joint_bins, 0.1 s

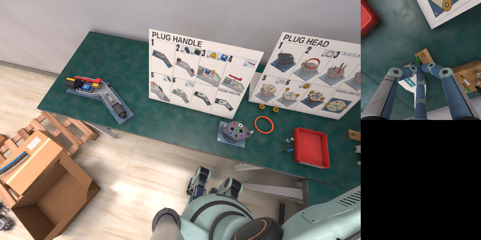R joints 36 52 46 6 73 13, 528 -390 91, 0 0 -100, 64 -77 0, 1, tips 0 -8 146, 8 5 147, -7 3 146. Torso joints 189. Base. Camera 28 234 642, 32 16 -93, 45 -90 0

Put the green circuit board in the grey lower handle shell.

128 128 129 128 128 128 0 128 128 128 128 128 128 128 128 128 128 125 140 128
